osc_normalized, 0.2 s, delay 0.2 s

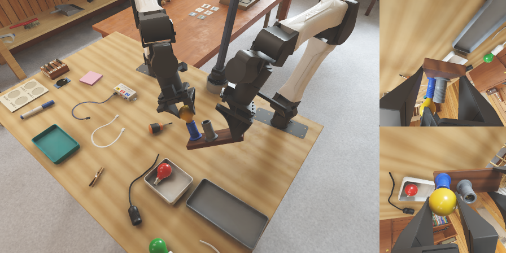R 342 69 184, 16 47 -87, -54 78 32, 44. L 311 221 162, 41 -25 -87, 89 31 33, 63. Camera 733 351 696, -53 -37 -77, -54 84 -3

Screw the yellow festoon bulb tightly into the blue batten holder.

[-0.003, 0.007, 0.000, 0.098, 0.297, -0.536, -0.08, -0.003, 0.003, -0.001, 0.003, 0.004, 0.004, -0.42]
